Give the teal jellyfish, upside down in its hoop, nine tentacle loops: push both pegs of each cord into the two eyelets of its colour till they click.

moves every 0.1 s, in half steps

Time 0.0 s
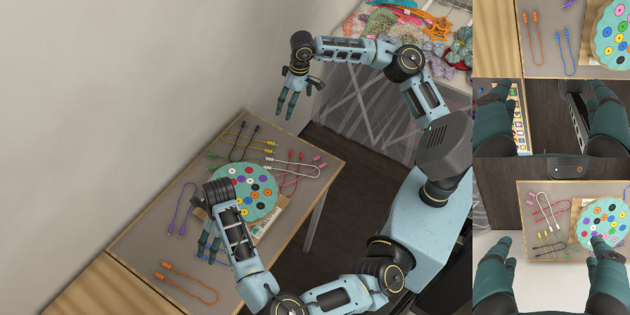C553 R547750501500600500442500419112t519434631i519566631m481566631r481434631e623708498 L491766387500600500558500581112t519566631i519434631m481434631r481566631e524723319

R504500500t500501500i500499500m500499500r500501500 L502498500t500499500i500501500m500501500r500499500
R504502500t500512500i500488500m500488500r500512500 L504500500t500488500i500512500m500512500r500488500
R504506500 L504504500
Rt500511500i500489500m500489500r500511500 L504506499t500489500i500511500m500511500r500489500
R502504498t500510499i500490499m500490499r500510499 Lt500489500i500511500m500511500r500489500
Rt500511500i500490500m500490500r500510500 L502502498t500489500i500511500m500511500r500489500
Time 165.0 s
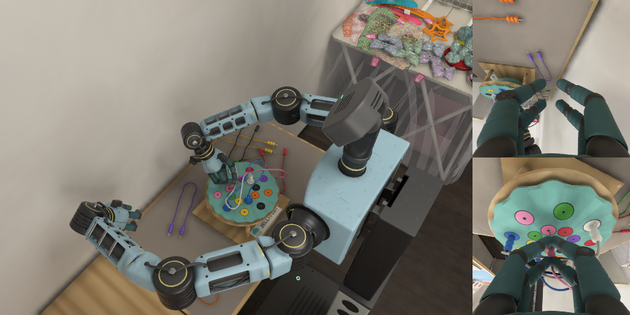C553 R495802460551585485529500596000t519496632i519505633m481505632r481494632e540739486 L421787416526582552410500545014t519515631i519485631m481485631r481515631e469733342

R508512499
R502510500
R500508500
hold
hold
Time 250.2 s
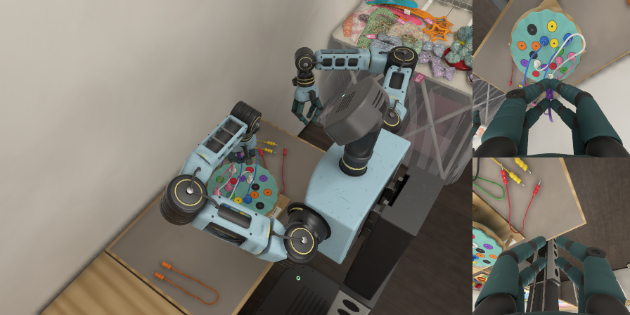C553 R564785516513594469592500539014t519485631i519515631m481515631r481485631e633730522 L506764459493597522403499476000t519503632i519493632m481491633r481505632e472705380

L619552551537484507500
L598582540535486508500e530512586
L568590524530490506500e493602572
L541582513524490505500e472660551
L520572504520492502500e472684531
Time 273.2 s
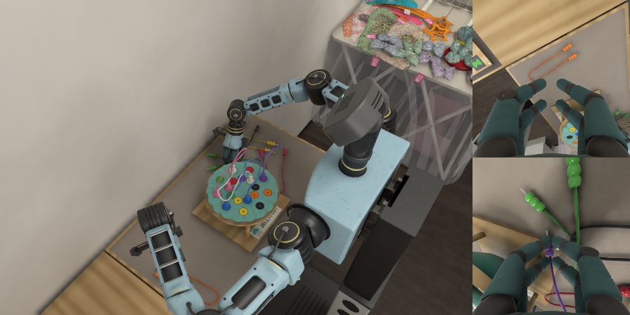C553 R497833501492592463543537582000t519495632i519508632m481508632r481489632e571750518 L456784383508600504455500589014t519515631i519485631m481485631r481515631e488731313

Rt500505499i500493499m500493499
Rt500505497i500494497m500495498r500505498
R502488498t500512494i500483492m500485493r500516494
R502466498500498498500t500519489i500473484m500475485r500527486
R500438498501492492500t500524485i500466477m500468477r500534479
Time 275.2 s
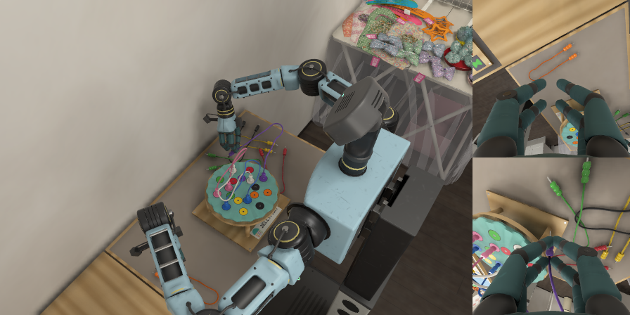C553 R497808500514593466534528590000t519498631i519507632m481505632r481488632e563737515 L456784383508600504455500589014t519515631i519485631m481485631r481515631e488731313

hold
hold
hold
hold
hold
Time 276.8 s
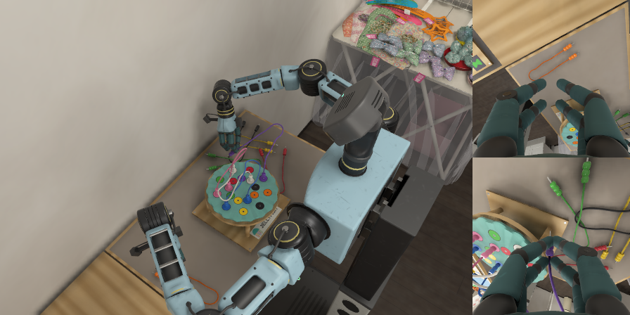C553 R497808500514593466534528590000t519498631i519507632m481505632r481488632e563737515 L456784383508600504455500589014t519515631i519485631m481485631r481515631e488731313

hold
hold
hold
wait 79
R502476500500498498500 L496516503497510506500
R502450498500494496500 L487536504494520513500
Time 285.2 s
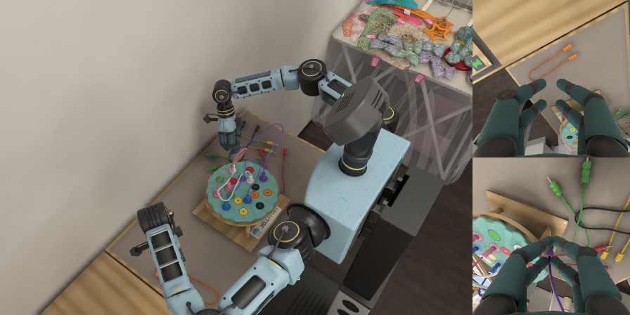C553 R497808500514593466534528590000t519498631i519507632m481505632r481488632e563737515 L456784383508600504455500589014t519515631i519485631m481485631r481515631e488731313

R500414496503486490500 L479552507492530519500
R501388490506478485500 L477560509491536523500
R505372478509472479500 L474562511493540527500
R508366465511468477500 L476564511492542529500
R515370443513466475500 L476564511494542530500
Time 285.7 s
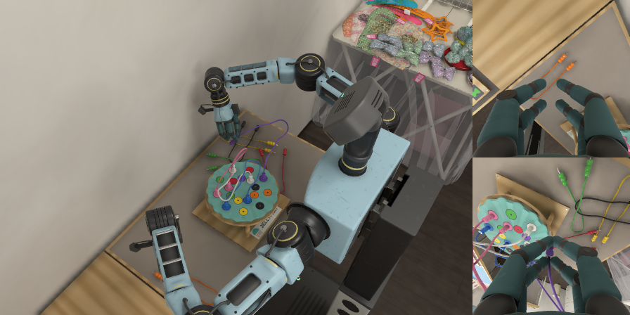C553 R497787498527592472524521595000t519498631i519507632m481505632r481489632e558728511 L450796385493600498477500597014t519515631i519485631m481485631r481515631e485734316

R519380424513464477500 L477564509496542530500
R528400403515462478500e462434445 L477566509498542530500
R532428387515462478500e462430435 L479566509500542530500
R534480385517464478500e460450433 L479566507500542530500
R533534393517464478500e458484434 L479564507502542531500
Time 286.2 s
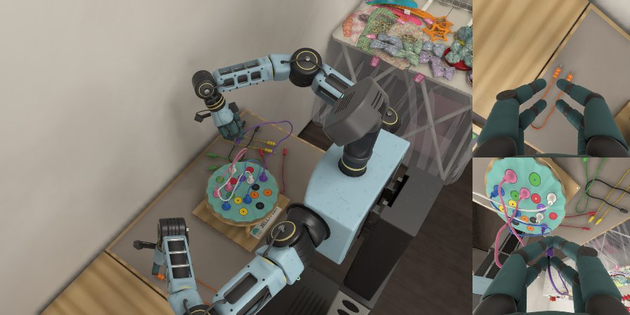C553 R501770480545589491502510600000t519498631i519507632m481505632r481489632e552715501 L445809387474597501504500600014t519515631i519485631m481485631r481515631e485736316

R526586421517464480500e451522438 L481566508505544529500
R518620450516466482500e451550442 L485568508505544529500
R511630473512472487500 L487570506506544529500
R508622487507482493500 L491570505509542527500
R507600495 L498566504507534521500
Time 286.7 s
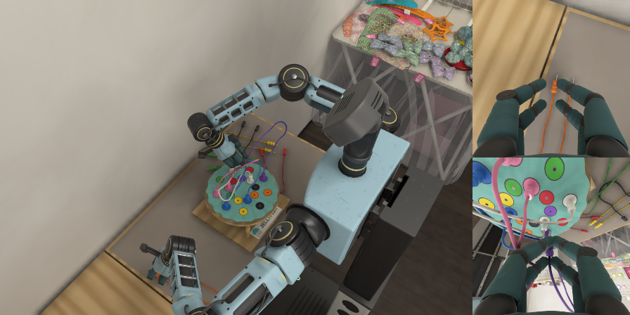C553 R504790470555583509482501598000t519498631i519507632m481505632r481489632e543722491 L440822388458590514532500595014t519515631i519485631m481485631r481515631e486738316

R506576499502496500500 L502560502506524515500
R504548500 L504542500
hold
hold
hold
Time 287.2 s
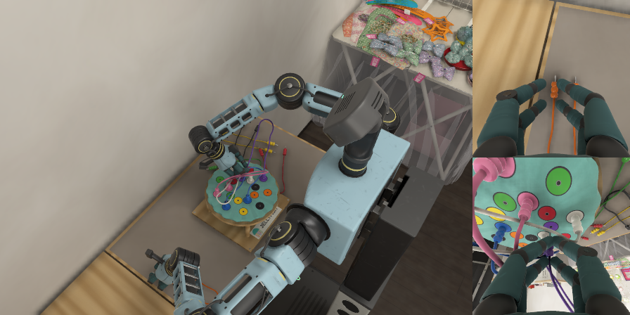C553 R505799470555583511480500598000t519498631i519507632m481505632r481489632e542728490 L440830389454587521542500591014t519515631i519485631m481485631r481515631e486740316

hold
R504500500500500500500
hold
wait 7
R504506502
R503512504
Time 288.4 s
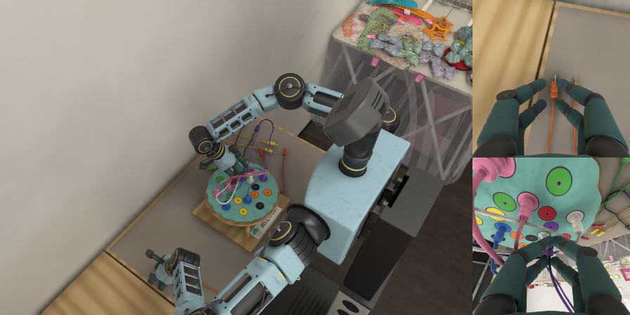C553 R505800470555583511480500598000t519498631i519507632m481505632r481489632e542728489 L440830389455587521542500591014t519515631i519485631m481485631r481515631e486740316

R505518505
R507518505
R506516503
R503514504
hold
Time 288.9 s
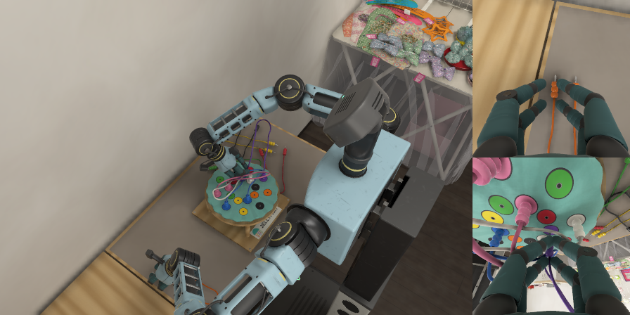C553 R505802470555583511480500598000t519498631i519507632m481505632r481489632e542729489 L440830388454587521542500591014t519515631i519485631m481485631r481515631e486740316

hold
R502508502
hold
hold
hold
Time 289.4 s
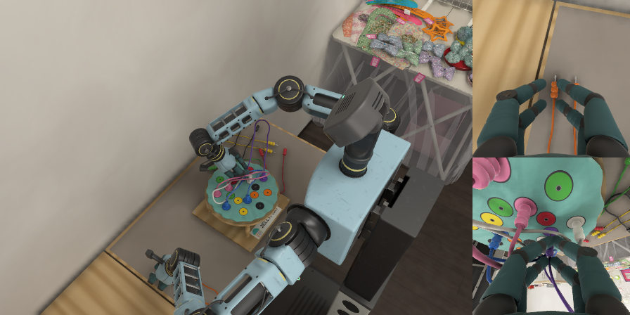C553 R505803470555583511480500598000t519498631i519507632m481505632r481489632e542730489 L440830389455587521542500591014t519515631i519485631m481485631r481515631e486741316

hold
hold
hold
R496502501497500510500t500520488i500469480m500471481r500530482
R488500501496500518500t500517491i500474485m500476485r500526486
R482500500495500526500t500514493i500478488m500479488r500522489
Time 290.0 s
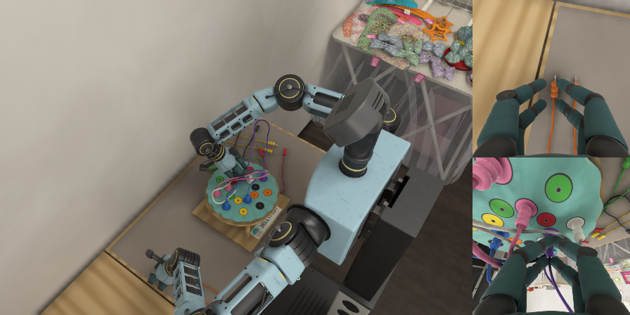C553 R504803470554584511479500598000t519498631i519507632m481505632r481489632e542729490 L440830389454587521542500591014t519515631i519485631m481485631r481515631e486741316

R480500500494502530500t500513494i500480490m500482490r500519491
R484500498494502532500t500512494i500482491m500484491r500517492
R490498499494502530500t500511495i500484493m500485493r500515494
R496498498495500522500t500510495i500485493m500486493r500514494
R500498498496500514500m500487494
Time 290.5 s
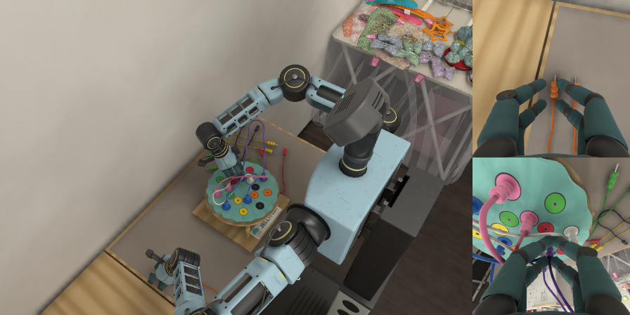C553 R501802469536593508480500598000t519497632i519508633m481506632r481489632e546725496 L440830389455587521542500591014t519515631i519485631m481485631r481515631e486741316

R502500500t500509496i500486494r500513495
Rm500488495r500512495
hold
Ri500487494m500489495
R502502500t500511495i500484492m500486493r500515494 L502500502
R500510500t500517491i500475486m500477487r500524488 L503512506501506504500
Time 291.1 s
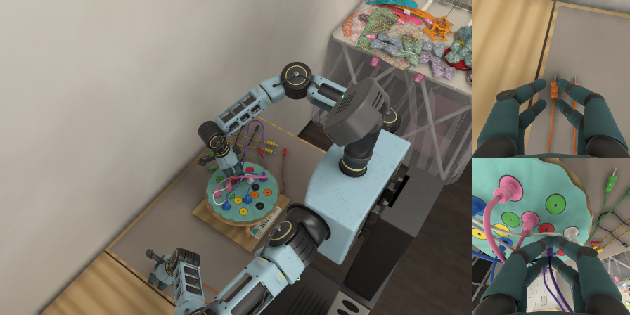C553 R501802469534594507480500598000t519497632i519508633m481506632r481489632e547724497 L440830389454587521542500591014t519515631i519485631m481485631r481515631e486740316

R498518500t500523486i500466477m500468478r500533480 L505526511503512506500
R496528500 L505532509503512506500
R496534500t500522486 L503532506
R498534500t500519489i500470481m500472483r500529484 L502524502
Rt500515492i500475486m500478488r500523489 Lt500494500i500505500m500505500r500495500
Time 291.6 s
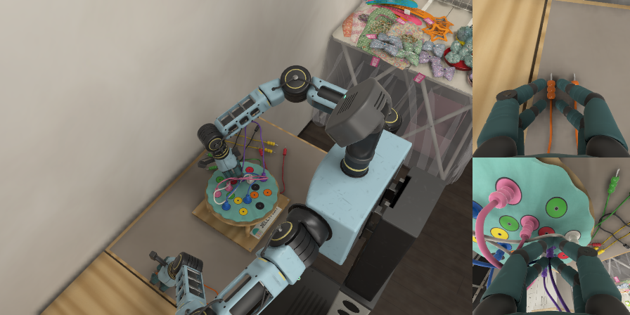C553 R500805469535594507480500598000t519498632i519508633m481506631r481489631e546726496 L441835390453585525547500588014t519515631i519485631m481485631r481515631e485743318

R498514502t500511495i500481491m500484492r500517493 L498508502
R500502502t500507497i500487494m500490496r500511496 Lt500494500i500506500r500495500
R500500502 Lt500494500i500506500m500505500r500494500
Lt500494500i500505500m500505500r500495500
L500500500t500494500i500506500m500505500r500495500
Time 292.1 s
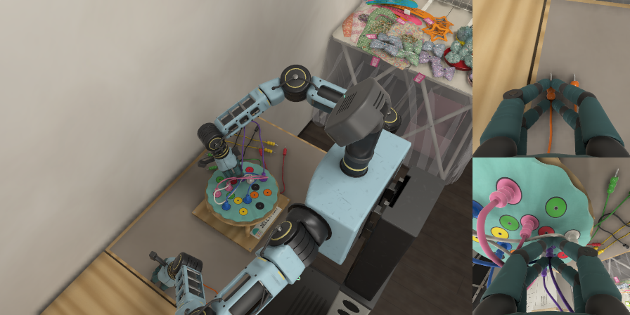C553 R500804469534594507480500598000t519497632i519508633m481506632r481489632e546726496 L441836390453585525547500588000t519506632i519492632m481491631r481509632e485744318

Rt500508496m500489495 L500496500t500494500i500506500m500505500r500494500
Rt500509495i500485493m500487494r500513495 L508480501498502498500i500507499m500506499
Rt500510495i500484492m500486494r500514494 L518458504497506496500t500495499i500508499m500507499r500493499
Rt500511495i500483492m500485493r500515494 L545436514492514487500m500508498r500492498
Rt500512494i500481491m500484492r500517493 L573424525487522478500t500490496i500513494m500512495r500488495
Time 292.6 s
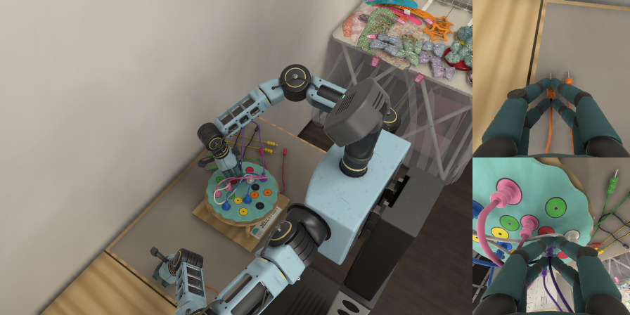C553 R500804469534594507480500598000t519497632i519508633m481506632r481489632e546726496 L444830391457587525550500586000t519505633i519493634m481492633r481508633e486741316

R502504500i500480490m500482491r500518492 L599424532481528472500t500483491i500524487m500522488r500477488
Rt500513493i500479489m500481490r500519491 L609430534480530469500t500477486i500533477m500532479r500467478
Rt500514492i500478488m500480489r500520490 L585450527485524476500t500475484i500536474m500535476r500465475
Rt500515492i500477487m500479489r500521490 L553470515490516485500t500476485i500536475
Ri500475487m500478488r500523489 L525488507r500465476
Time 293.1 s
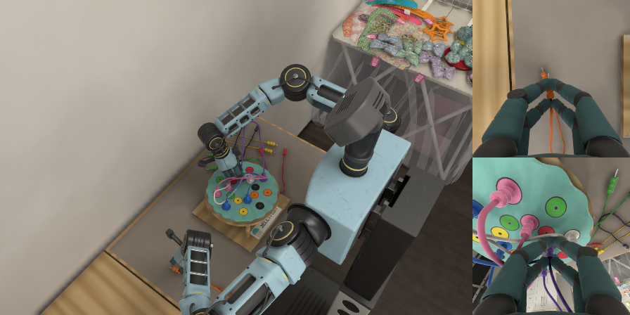C553 R500804469534594507480500598000t519498632i519508633m481506631r481489631e546726497 L460819396474594521563500578000t519503632i519494633m481492633r481507633e486737315

Rt500516491i500474485m500477487r500524488
Ri500473485m500475486r500525487
Rt500517490i500472483m500474485r500526486
Rt500518489i500471482m500473484r500527485
Rt500519489i500470481m500472483r500528484
Rt500519488i500469480m500471482r500529483 L500500500
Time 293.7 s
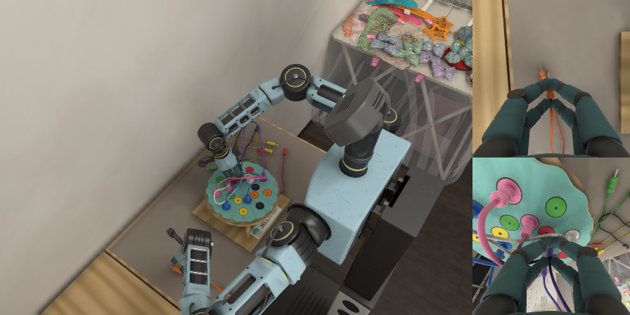C553 R500804469534594507480500598000t519498631i519508633m481506631r481489631e546726497 L461819396475595520564500577000t519503632i519494633m481492633r481507633e486738315

Rt500520488i500468479m500470481r500530482 L498500500
Rt500521487i500467478m500469480r500531481
Ri500466477m500468479r500532480 L500500502
Rr500533480
hold
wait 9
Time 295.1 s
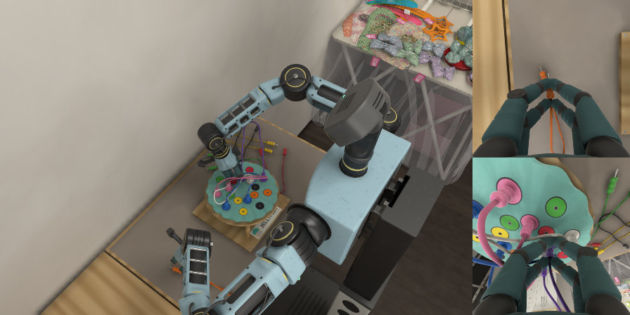C553 R500804469534594507480500598000t519498631i519508633m481506631r481489631e546726497 L461819396475595520564500577000t519503632i519494633m481492633r481507633e486738315

hold
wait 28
R502502502t500519488i500468479m500470481r500531482
R502498502t500508494i500481488m500483490r500519490
R500496500t500493499i500499497m500501498r500503498
R500494500t500487500i500507499m500509500r500496500
